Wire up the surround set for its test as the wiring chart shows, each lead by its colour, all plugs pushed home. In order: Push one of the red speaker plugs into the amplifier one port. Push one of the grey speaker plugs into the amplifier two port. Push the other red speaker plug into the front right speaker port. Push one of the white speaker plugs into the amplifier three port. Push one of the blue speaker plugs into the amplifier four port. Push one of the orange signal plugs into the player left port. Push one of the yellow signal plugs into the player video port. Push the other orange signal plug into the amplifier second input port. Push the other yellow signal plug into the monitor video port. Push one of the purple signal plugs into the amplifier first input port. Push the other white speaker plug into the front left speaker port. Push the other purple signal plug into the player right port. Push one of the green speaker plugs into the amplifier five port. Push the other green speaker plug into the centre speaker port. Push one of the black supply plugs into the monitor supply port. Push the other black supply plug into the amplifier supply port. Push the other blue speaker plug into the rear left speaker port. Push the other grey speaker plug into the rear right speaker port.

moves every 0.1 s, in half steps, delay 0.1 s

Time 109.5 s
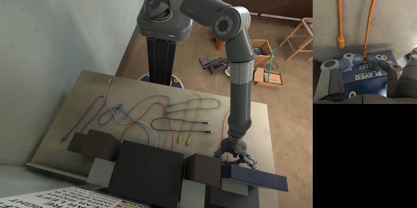C564 R597708258506582443596479480004t500483658i530626656m500511661r470626655e567585366

R496498489500496500500
R497496487500496500500
R497498487
R496498489498498500500
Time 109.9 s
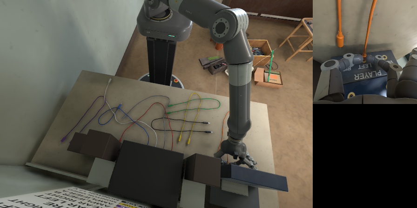C564 R597708257507582443596479482004t500483658i530626656m500511661r470626655e565585364

hold
hold
hold
R499500498t500505497m500491495
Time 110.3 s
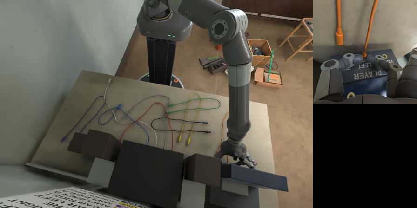C564 R596708256508582443596479483004t500483658i530626656m500511661r470626655e564586364

R498500500t500502499m500497498
R498500500498500501500t500499500m500501500
R500502502496498501500t500498500m500502500
R501506504491496502500t500496500m500504500
